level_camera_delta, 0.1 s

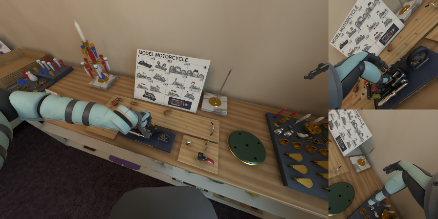R 444 215 253, 0 100 0, -3 0 100, 81, tips 13 -10 103, 18 89 104, 3 90 105. L -82 477 288, 1 100 0, -32 0 -95, 18, tips 13 -24 105, 20 -55 106, 6 -54 105. Base. Head -2 44. Camera 1363, 0 78 63, 100 0 0

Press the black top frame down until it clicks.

R500500500 L500494500500500500499t500500500i500500500m500500500 B500500500 E500500
